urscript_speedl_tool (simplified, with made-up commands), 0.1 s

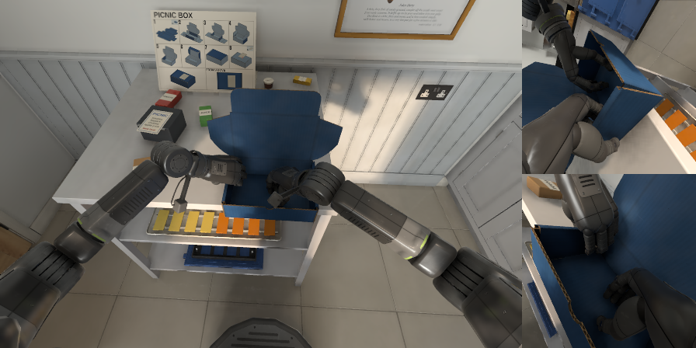R 45 596 401, -12 99 4, -46 -9 88, 29, tips 15 25 124, 21 69 125, 4 69 125, -12 69 122, -27 72 109. L -90 581 443, 1 88 47, -100 0 3, 15, tips 15 -32 124, 21 -62 125, 4 -62 125, -13 -62 122, -28 -64 109. Base. Head 3 51. Camera 1476, 0 78 63, 100 0 0

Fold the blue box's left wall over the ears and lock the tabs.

right: speedl(in_tool([0.000, 0.000, 0.000, 0.00, 0.00, 0.00]), a=5)
right: rq_move(169)
right: set_thumb([0.000, 0.000, 0.000])
right: set_index([0.000, 0.000, 0.000])
right: set_middle([0.000, 0.000, 0.000])
right: set_ring([0.000, 0.000, 0.000])
right: set_little([0.000, 0.000, 0.000])
left: speedl(in_tool([-0.015, 0.006, 0.009, 0.03, -0.64, -0.02]), a=5)
left: rq_move(215)
left: set_thumb([0.000, 0.000, 0.000])
left: set_index([0.000, 0.000, 0.000])
left: set_middle([0.000, 0.000, 0.000])
left: set_ring([0.000, 0.000, 0.000])
left: set_little([0.000, 0.000, 0.000])
set_base([0.000, 0.000, 0.00])
set_head([0.00, 0.00])
